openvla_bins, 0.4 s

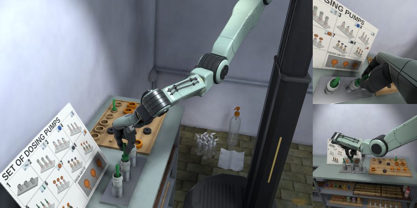R -112 158 1176, -4 87 49, -73 -37 58, 0, tips 20 42 148, 22 68 150, 8 54 76, -14 52 68. Camera 883, 4 -87 -50

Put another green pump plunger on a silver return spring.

127 138 136 123 126 131 0 128 128 128 128 128 128 128 128 128 128 128 128
